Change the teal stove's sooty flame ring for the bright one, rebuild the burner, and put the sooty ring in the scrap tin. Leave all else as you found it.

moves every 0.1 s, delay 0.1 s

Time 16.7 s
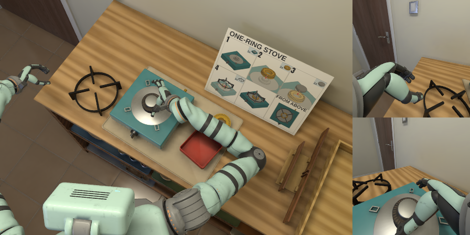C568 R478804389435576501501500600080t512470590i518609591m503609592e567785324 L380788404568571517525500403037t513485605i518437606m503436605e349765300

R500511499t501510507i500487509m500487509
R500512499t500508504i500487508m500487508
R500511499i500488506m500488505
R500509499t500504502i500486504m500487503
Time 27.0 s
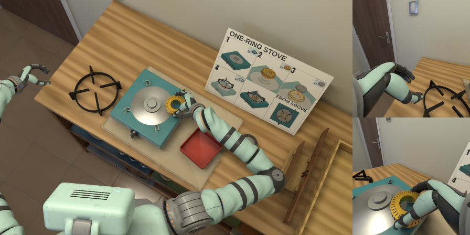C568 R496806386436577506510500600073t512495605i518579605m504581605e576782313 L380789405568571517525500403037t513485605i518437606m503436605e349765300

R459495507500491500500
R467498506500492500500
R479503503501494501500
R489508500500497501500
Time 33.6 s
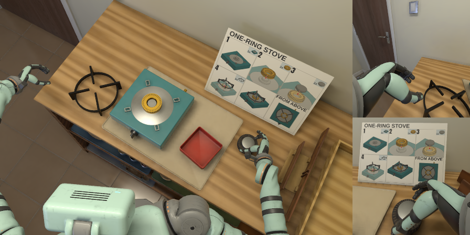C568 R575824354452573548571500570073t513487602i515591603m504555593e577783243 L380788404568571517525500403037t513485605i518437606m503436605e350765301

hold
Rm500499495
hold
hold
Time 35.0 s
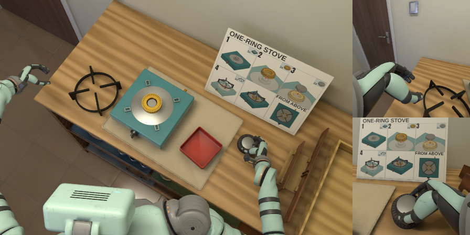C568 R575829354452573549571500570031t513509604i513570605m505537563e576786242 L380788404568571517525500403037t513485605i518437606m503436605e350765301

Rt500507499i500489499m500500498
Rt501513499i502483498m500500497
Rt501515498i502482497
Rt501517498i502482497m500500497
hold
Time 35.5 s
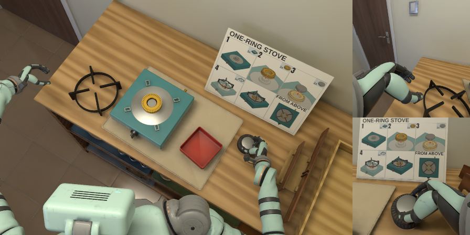C568 R575829354452573549571500570029t513510604i513567605m505537559e576786242 L380788404568571517525500403037t513485605i518437606m503436605e350765301

Rm500500497
hold
Rm501500497
R500498499
hold
Rm500500498
hold
R500497499
R499489499m500501499
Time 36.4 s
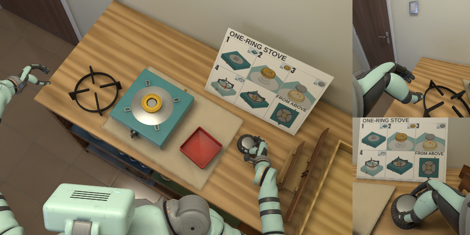C568 R575829354452573549571500570029t513510604i513567605m506537554e576786242 L380788404568571517525500403037t513485605i518437606m503436605e350765301

R497481500
R487480504500496500500
R475483509500492499500
R466485513500489500500
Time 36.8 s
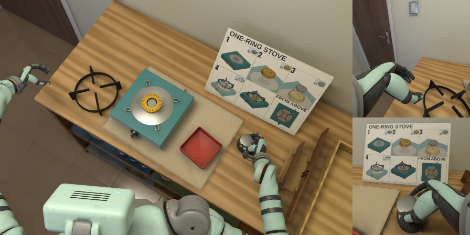C568 R569822356449573546567500574030t513510604i513567605m506538553e579782244 L380788404568571517525500403037t513485605i518437606m503436605e350765301

R459485516500487500500
R455485517500487500500
R454485517501488500500e508505529
R454486517501489500500e507506533
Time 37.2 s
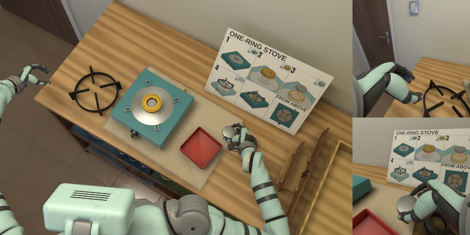C568 R552817362442573536553500585030t513510604i513567605m506538553e582781252 L380788404568571517525500403037t513485605i518437606m503436605e350765301

R455486517500489500500e507504537
R455486517500489500500
R454487517500490501500
R455487517500491501500
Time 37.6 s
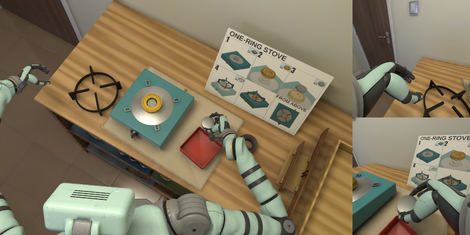C568 R531812370437573526539500592030t513510604i513567605m506538553e585784268 L380788404568571517525500403037t513485605i518437606m503436605e349765301

R455487517500490500500
R454487517500490500500
R454487517501490500500
R455488517500489500500e487501549
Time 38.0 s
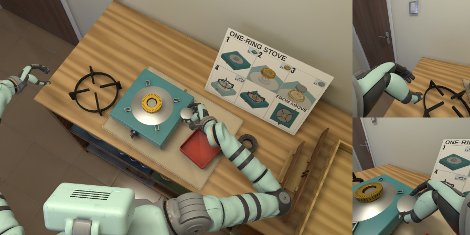C568 R511807377434573517525500597030t513510604i513567605m506538553e584783289 L380788404568571517525500403037t513485605i518437606m503436605e349765300

R455488518500488501500
R456489517500488501500
R458491516500488500500
R463492514501488500500
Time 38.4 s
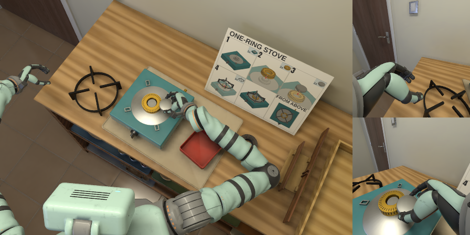C568 R489803386432574503505500600030t513510604i513567605m506538553e575783315 L380789404568571517525500403037t513485605i518437606m503436605e349765300

R470495511501490501500
R481502507500494501500t502518497i501483497
R490506503500496500500
R496504500
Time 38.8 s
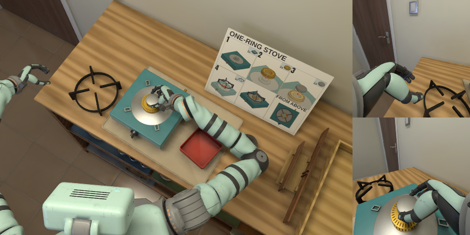C568 R479804389432574496494500600029t513510604i513567605m506538553e569785323 L380789404568571517525500403037t513485605i518437606m503436605e349765300

hold
R499499499
Rt502517498
hold
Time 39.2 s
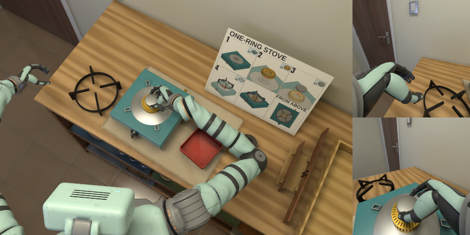C568 R479805390432574495493500600029t513510604i513567605m506538553e568785323 L380788404568571517525500403037t513485605i518437606m503436605e349765300

R500500499500500501500
R500503499500500502500t501516498i501484498
R499504498
R500504498
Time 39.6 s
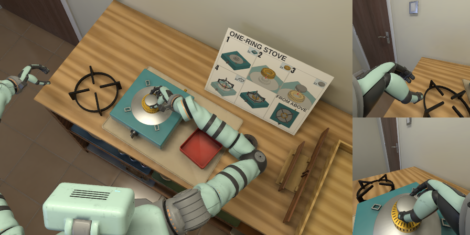C568 R479806390431572495493500600030t514510604i512567605m506538553e568787322 L380788404568571517525500403037t513485605i518437606m503436605e349765300

R500504499
R500504499t500515498i502485497
R500503499t500514498i502485498
Ri502486498
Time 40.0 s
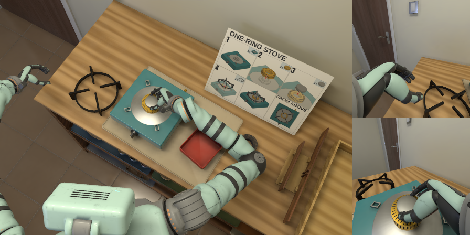C568 R479808390431572495493500600030t513510604i512567605m506538553e568788321 L380789404568571517525500403037t513485605i518437606m503436605e349765300

hold
Rt500515498i501485498
Rt500516498
Rt500512499i501489499
Rt500503500i500497500
Rt500499500i500501500 L500497498
R499498499t500499500i500501500
R499495499t500498500i500502500 L500495499
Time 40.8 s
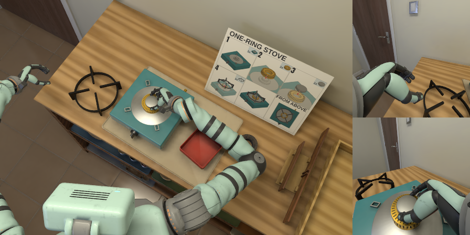C568 R479809390431572495493500600032t513508604i513568605m506538553e568788321 L380788404568571517525500403037t513485605i518437606m503436605e349765300

R500487499t500498500i500502500 L500488499
R498480500t500495500i500505500m500499502e498494507 L500485498
R492482504500499498500t500497500i500505500m500499505e492495514 L502495497
R484488510501497496500 L505509498
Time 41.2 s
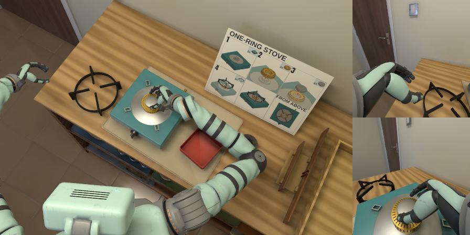C568 R478804390431572495493500600036t513506604i512571606m506538553e568786323 L380785404568571517525500403037t513485605i518437606m503436605e349763300

R473497519501496495500m500500505 L508522499
R464504526501495494500m500500505 L510530499501499500500
R460509528501495494500 L512532498
R460511528501495494500 L512532498
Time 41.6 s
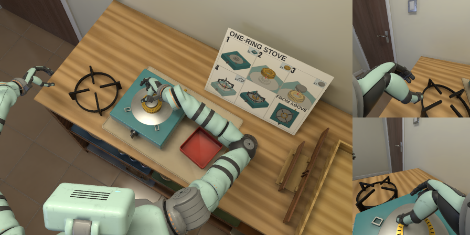C568 R465804400438578491486500599039t513504604i512574605m506537561e552785338 L384796404568571518526500403037t513485605i518437606m503436605e350770300

R461512527502496494500 L512532497
R463513525502496494500e452503522 L512530497
R467513522502496495500 L511525498
R473513518502497495500 L508521498e509509503
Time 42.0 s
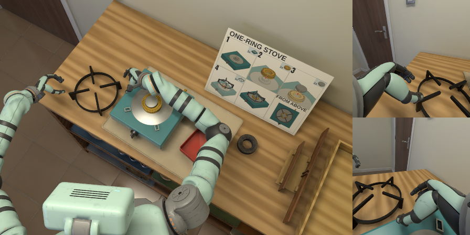C568 R450809410445583488480501598039t513504604i512574605m506537562e537785347 L389808404568571518526500403037t513485605i518437606m503436605e353775300

R481512512502498496500 L506514498
R489510507501498497500 L504508498
R495505503 L503503498
hold
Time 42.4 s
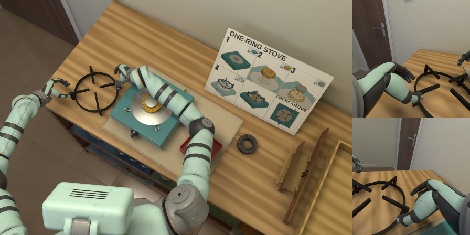C568 R441816417451586486475501597039t513504604i512574605m506537562e524784350 L392816404568571519526500403037t513485605i518437606m503436605e355779301

hold
hold
L500498498
R500500498t499503500i500497500 L500499498t500496500i500505500m500503500
R501505498t499505500i500496500 L501504497t500494500i500507500m500505500
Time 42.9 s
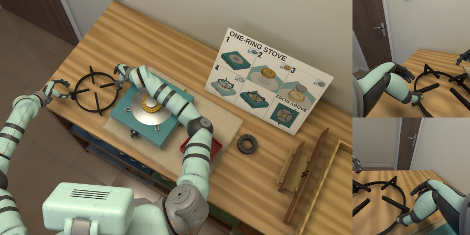C568 R441816417451586487475500597038t513504604i512574605m506537562e524784350 L392817404568571519526500403035t513485605i518438606m503437605e355779301

R502509498501499501500t500505500i500496500 L501509496i500507500m500505500
R501511498t500504500i500496500 L501512497t499495500i500507500m500505500
R500511499t500504500i500495500 L501511498t499495500i500507500m500505500
R501511499t500504500 L500510498t500495500i500507499m500505500
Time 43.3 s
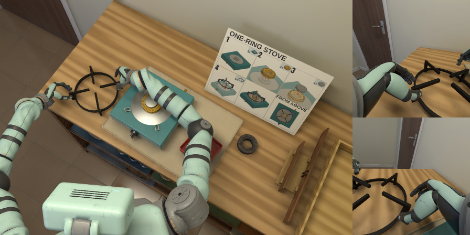C568 R441822417451586487474500597030t512510604i513568605m506537562e524787349 L392822404568571518526500403021t513478605i518447606m503443605e356782300

R500508498t500504500i500495500 L500508498t500495500i500507499m500505500
R500503498t500504500i500495500 L501503498t500495500i500506500m500505500
Rt500504500i500494500 Lt500495500i500505500m500505500
Rt500504500i500494500 L500498498499500500500t500495500i500499500m500505500
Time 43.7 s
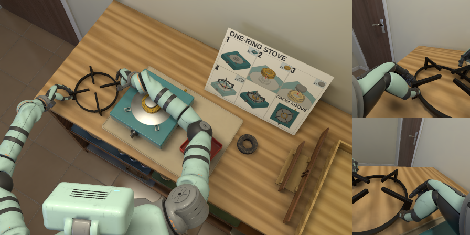C568 R441824417451586487474500597023t512514604i513563606m506537562e524788348 L392825404568571519526500403010t513473605i518452606m503449605e357783300

Rt500504500i500494500 Lt500494500i500499499m500505500
Rt500504500i500494500 L501498498t500499500m500505500
Rt500504500i500494500 Lt500493498i500507498m500502499
Rt500504500i500494500 Lt502482492i499514495m500506496
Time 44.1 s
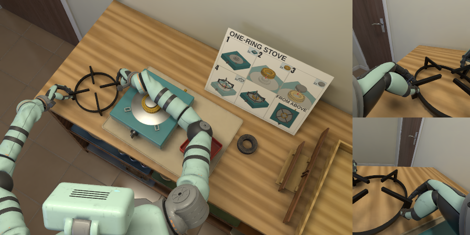C568 R441824417451586487474499597015t513518605i513556606m506537562e524788348 L392825403568571518526500403006t513470605i518451605m503452606e357783300

Rt500505500i501494500 Lt504472486i498519492m501509495
Rt500505500i501494500 Lt504470484i498520490m501510494
Rt500505500i501494500
Rt500505500i500498500 Lm500510495
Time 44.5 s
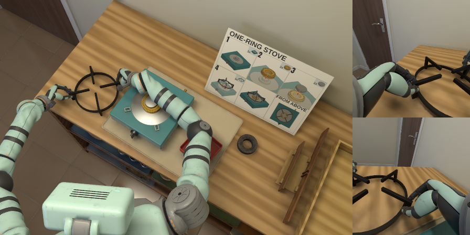C568 R441824417451586487474499597007t513524605i513549606m506537562e524788349 L392825403568571518526499403002t513468604i519454605m504453605e357783300

Rt500505500i500499499
Rt500505500
Rt500505500
Rt500505500
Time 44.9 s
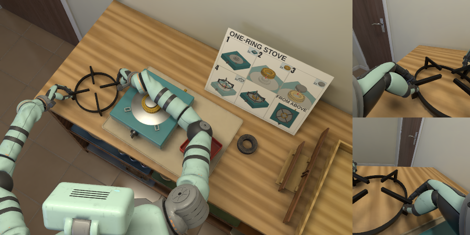C568 R441824417451586487474499597000t513530605i513549606m506537562e524788349 L392825403568571518526500403002t513468604i518454605m504453605e357783300

Rt500501500i500499500
Rt501512495i502487495m500500499
Rt503523489i505476489m500500497
Rt504529484i506471483
Ri506473484m500500497
Rt503528485i506473484m500500497
hold
Rm500500497
